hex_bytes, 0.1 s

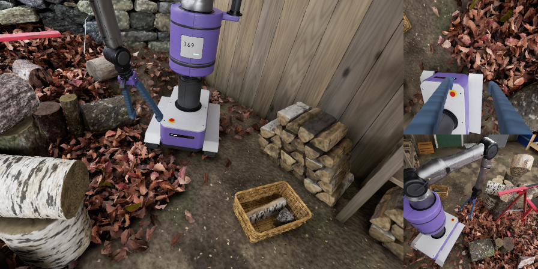R -233 761 1052, 21 94 27, -97 16 20, 138. Camera 1100, 8 63 77, 99 -12 0

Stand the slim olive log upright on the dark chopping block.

7D49437BF831839919450
